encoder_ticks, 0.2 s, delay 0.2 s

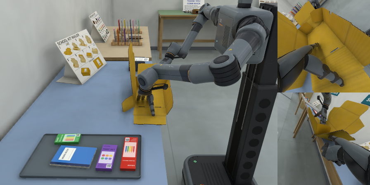R joints 3 93 -56 124 14 5 39, 396 -250 863, 14 16 -98, 61 76 21, 0, tips 37 82 87, 33 144 95, 6 40 65, -13 37 60. L joints 46 61 -66 105 86 -51 -41, 517 161 854, 3 16 -99, -9 98 15, 96, tips 44 13 120, 34 -145 93, 6 -157 97, -22 -144 97. Torso joints 714. Base. Camera 547 1212 1470, 1 -90 -44, -100 -1 0
2077,3112,1411,3457,2207,2103,2492,0,37,82,87,33,144,95,6,40,65,-13,37,60,2573,2748,1297,3239,3027,1467,1580,96,44,13,120,34,-145,93,6,-157,97,-22,-144,97,714,0,0,2048

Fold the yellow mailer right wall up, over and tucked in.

2433,3183,1103,3453,2110,2189,2644,0,37,82,88,33,143,95,6,40,66,-13,37,60,2578,2734,1280,3225,3009,1454,1587,96,43,10,122,34,-146,94,6,-148,107,-22,-147,93,713,0,0,2048
